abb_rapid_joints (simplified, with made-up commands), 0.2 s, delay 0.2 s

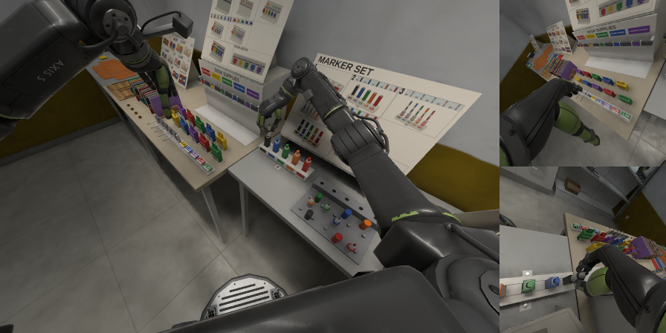R joints 77 22 -44 39 85 -96 -75, 613 -208 123, -1 -2 -100, 4 100 -2, 13, tips 15 32 124, 24 60 125, 6 60 126, -10 43 56, -22 42 51. L joints 100 28 -70 91 -114 96 -123, 555 99 300, 0 0 -100, -100 0 0, 96, tips 15 12 123, 21 -106 124, 4 -106 125, -13 -107 122, -28 -104 102. Torso joints 377. Base. Camera 100 -17 523, 64 -14 -76, -21 -98 0
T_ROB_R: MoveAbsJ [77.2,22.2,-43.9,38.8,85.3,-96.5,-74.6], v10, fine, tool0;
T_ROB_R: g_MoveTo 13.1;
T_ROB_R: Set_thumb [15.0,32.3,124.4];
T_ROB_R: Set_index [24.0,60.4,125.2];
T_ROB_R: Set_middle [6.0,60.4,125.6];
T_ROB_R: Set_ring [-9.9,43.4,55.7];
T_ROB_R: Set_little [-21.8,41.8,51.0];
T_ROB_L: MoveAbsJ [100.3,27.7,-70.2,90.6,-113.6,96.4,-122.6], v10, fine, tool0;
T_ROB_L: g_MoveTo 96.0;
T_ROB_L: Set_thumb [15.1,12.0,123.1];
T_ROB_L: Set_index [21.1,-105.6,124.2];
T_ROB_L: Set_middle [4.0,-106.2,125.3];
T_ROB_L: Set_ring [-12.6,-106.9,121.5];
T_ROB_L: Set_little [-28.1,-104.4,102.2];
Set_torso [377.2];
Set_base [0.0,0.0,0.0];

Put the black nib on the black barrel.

T_ROB_R: MoveAbsJ [76.2,22.2,-43.8,38.5,85.0,-95.7,-75.4], v30, fine, tool0;
T_ROB_R: g_MoveTo 0.0;
T_ROB_R: Set_thumb [16.1,43.8,121.2];
T_ROB_R: Set_index [22.8,54.6,123.3];
T_ROB_R: Set_middle [5.8,54.4,122.6];
T_ROB_R: Set_ring [-10.1,43.0,55.6];
T_ROB_R: Set_little [-21.4,41.8,51.0];
